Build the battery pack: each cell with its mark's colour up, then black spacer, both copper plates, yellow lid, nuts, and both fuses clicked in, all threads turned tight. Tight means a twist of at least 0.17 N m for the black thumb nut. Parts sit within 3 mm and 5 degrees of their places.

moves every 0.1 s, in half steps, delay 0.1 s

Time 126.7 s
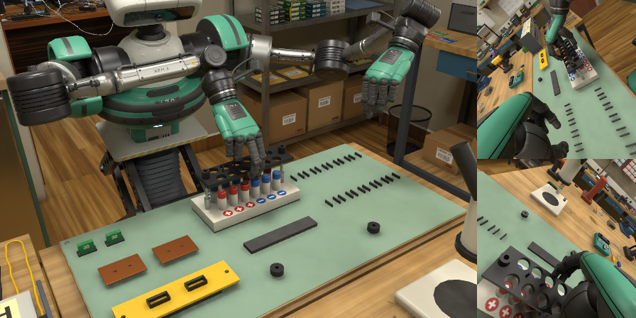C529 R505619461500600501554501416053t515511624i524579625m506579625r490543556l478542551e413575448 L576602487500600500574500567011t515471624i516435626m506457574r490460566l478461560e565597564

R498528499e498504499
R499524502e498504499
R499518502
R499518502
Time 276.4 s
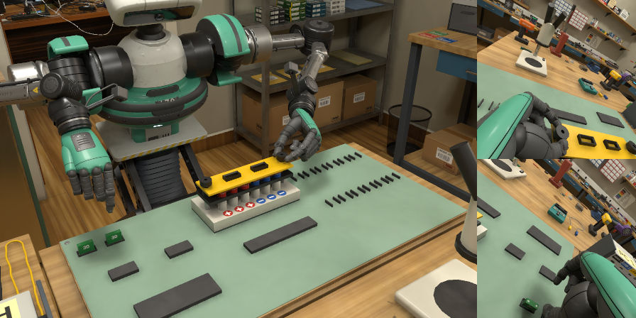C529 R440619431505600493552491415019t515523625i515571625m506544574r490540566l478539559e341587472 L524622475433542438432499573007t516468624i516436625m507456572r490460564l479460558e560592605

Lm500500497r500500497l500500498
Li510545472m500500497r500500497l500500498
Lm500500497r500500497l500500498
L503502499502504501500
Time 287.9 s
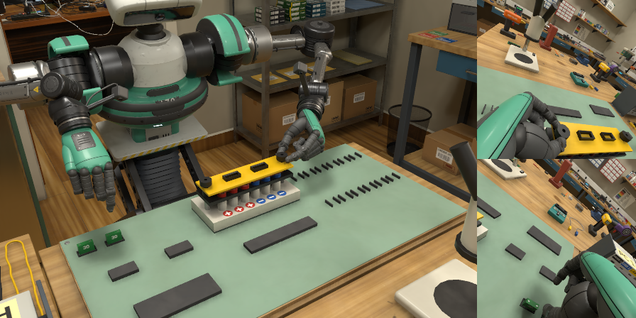C529 R440619431505600492552491415019t515523625i515571625m506544574r490540566l478539559e341587472 L525622475424542450444499583004t515464623i515436625m507455563r490459557l478459551e560593604

L502500492498524499500
L499498493497518501500i511548470r499499499l500499500
hold
L496496496500502500500
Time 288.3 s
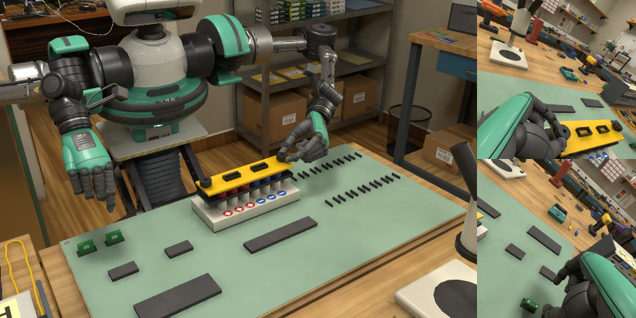C529 R440619431505600493552491415019t515523625i515571625m506544574r490540566l478539559e341587472 L526622475419541458454500589004t515465623i515437624m507455563r490458556l478458551e561594601

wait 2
Lt507462479i510544474r500499500
Lt503481493i504522492
Lt500501500i500499500r500501500
Lr500501500
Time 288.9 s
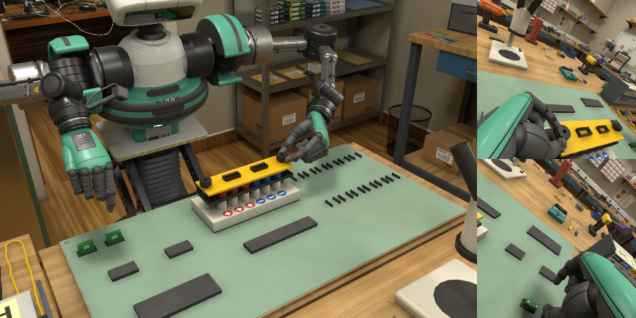C529 R440619431505600493552491415019t515523625i515571625m506544574r490540566l478539559e341587472 L526622475419542458454500589007t515467623i515436625m507455563r490457556l478458551e561594601

Lt500500499i500498500
Lt500500499i500498500
Lt501502500i500497500
Lt501510501i500492501m500501505r500500503l501502503
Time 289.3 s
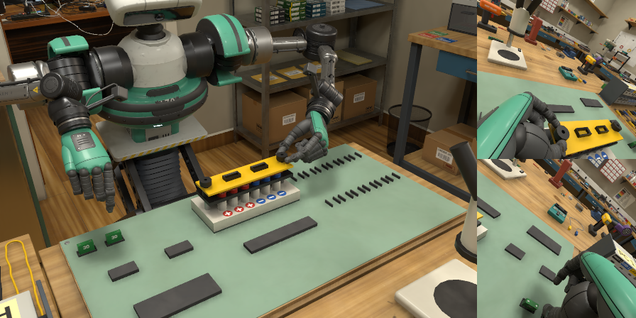C529 R440619431505600493552491415019t515523625i515571625m506544574r490540566l478539559e341587472 L525622475419542458454500589010t514469623i515433625m507455563r490458556l478458551e561594601

Lt502511501m500502507r500501504l500501503
L500500500t501508501i500496500m499502508r500501507l500501504
Lt500502501i500501500m499500506
Li500503500m500499504r500501504
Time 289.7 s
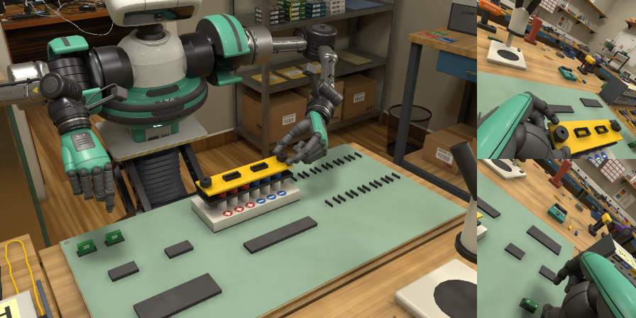C529 R440619431505600493552491415019t515523625i515571625m506544574r490540566l478539559e341587472 L525622474419542458454500589022t515479624i515427625m506457571r490459563l478460555e561594601

Li500502500m500500502r500500502l500500502
Lt500499500m500500502r500500502
hold
Lm500499501l501500501
L499500502500496500500
L499500502500488500500
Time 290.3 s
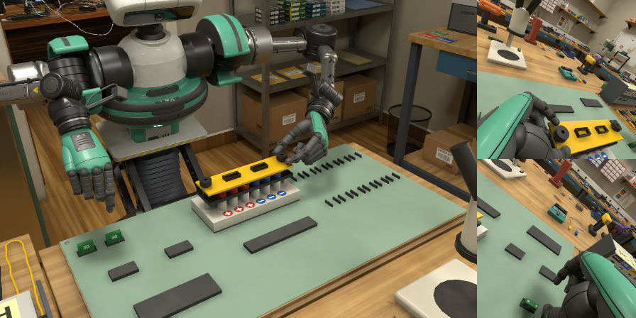C529 R440619431505600493552491415019t515523625i515571625m506544574r490540566l478539559e341587472 L525622474419542458454500589021t515478625i515428625m506457574r490460566l478460558e561594601

L496500503500482500500l500501501
L495500502500480500500
L495498502500480500500
L496500503502480501500l501500501
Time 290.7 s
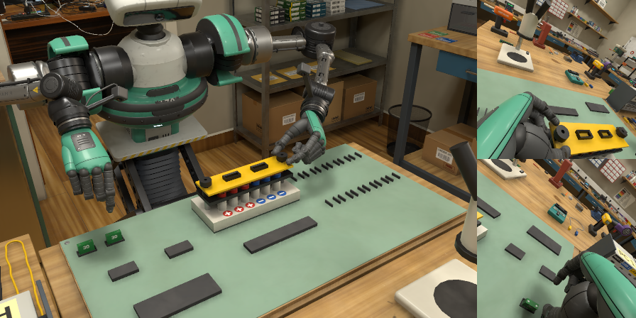C529 R440619431505600493552491415019t515523625i515571625m506544574r490540566l478539559e341587472 L525622475425542449444500583021t515478625i515428625m506456574r490460566l478461559e560593603

L496498503500482500500l501500501
L497496501498488499500
L500496500500494500500
hold
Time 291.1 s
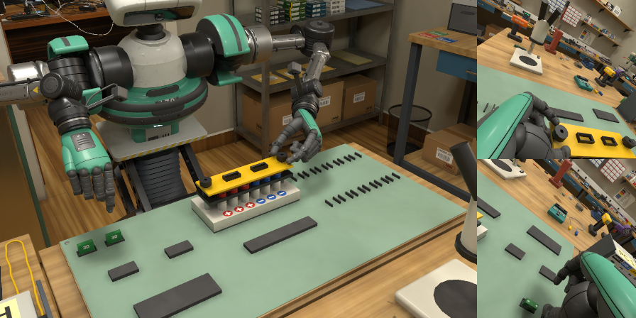C529 R440619431505600493552491415019t515523625i515571625m506544574r490540566l478539559e341587472 L524622475430542442436500577021t515478625i515428625m506456574r490460566l479461559e560592604

hold
Lt500497500i500502500
L500500500t500494500i500504500
Li500504500
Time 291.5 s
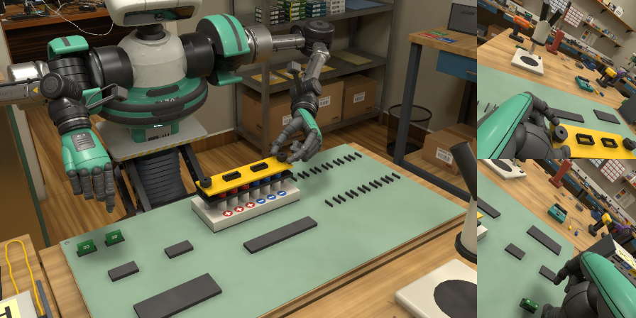C529 R440619431505600493552491415019t515523625i515571625m506544574r490540566l478539559e341587472 L524622475431542441435499576017t515475625i515430625m506456574r490460566l479461559e560592604

Lt500495500i500505500
Lt500495500i500505500
Lt500495500i500505500
Lt500495500i499500500
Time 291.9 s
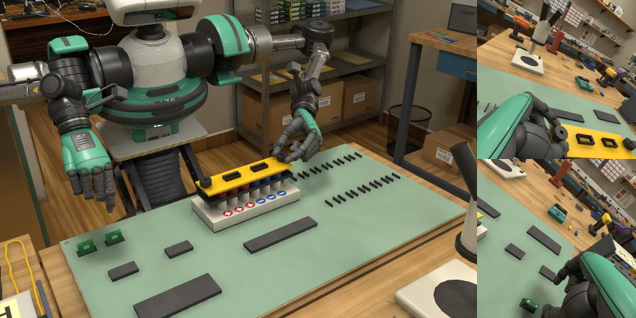C529 R440619431505600493552491415019t515523625i515571625m506544574r490540566l478539559e341587472 L524622475431542441435499576010t515470625i515434626m506456574r490460566l479461559e560593604

Lt501484495i502517495m500500499r500500499l500500499
Lt504466484i507534484m500500497r500500497l500500497
Lt507453471i511547470
Lm500500497r500500497l501500497
Li511546470m500500497r500500497l501499498
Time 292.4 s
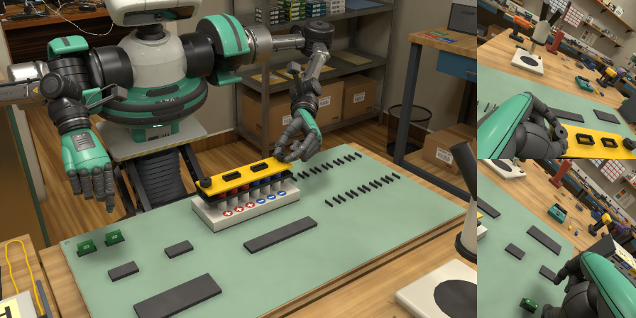C529 R440619431505600493552491415019t515523625i515571625m506544574r490540566l478539559e341587472 L524622475431542442435499576006t516467624i515436625m506456572r490460563l479461557e560593604

Lm500500497l501499498
Lm500500497r500500497l500500498
hold
Li511548470m500500497r500499497l500500498
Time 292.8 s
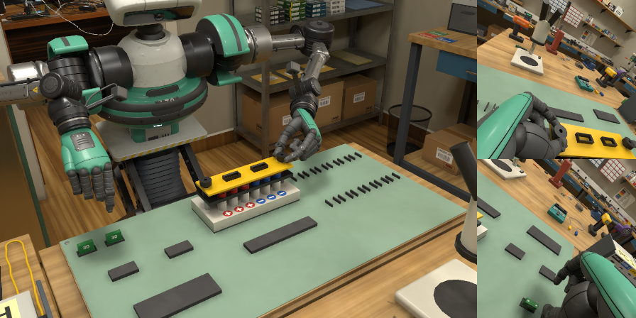C529 R440619431505600493552491415019t515523625i515571625m506544574r490540566l478539559e341587472 L524622475431542442435499576005t516465624i515434625m507456568r490460560l479460554e560593604

L505500498500506500500
L506500496500514500500t506457473m500500497r500499498l500499498
L506500496500520500500
L506500496500522500500m500499498r500499498l500499499
